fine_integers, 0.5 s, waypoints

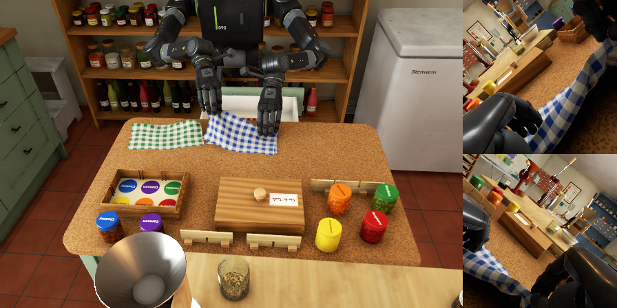R 725 19 948, 39 14 -91, 86 30 41, 0, tips 15 44 122, 19 57 126, 4 56 125, -13 51 122, -28 52 109. L 731 170 882, 28 -3 -96, -96 10 -28, 32, tips 16 -27 123, 21 -73 125, 4 -76 125, -13 -78 121, -28 -81 109. Base. Camera 1664 187 1590, -75 -10 -66, -11 99 -3
72451,1929,94814,16554,23246,5045,0,1485,4385,12230,1855,5697,12575,397,5615,12504,-1263,5055,12200,-2783,5198,10926,73122,16974,88182,-19670,21810,-3078,3225,1567,-2709,12304,2091,-7316,12460,375,-7552,12477,-1280,-7829,12123,-2801,-8061,10929,0,0,0

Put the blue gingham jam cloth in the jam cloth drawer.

72389,1945,94836,16550,23244,5045,0,1882,6704,11003,1999,3902,11853,453,4807,12121,-1263,5135,12199,-2765,5290,10928,73081,17038,88176,-19652,21768,-3122,3027,1555,-2542,12354,2093,-7262,12442,375,-7401,12561,-1279,-7160,12127,-2720,-7334,10930,1,-8,0
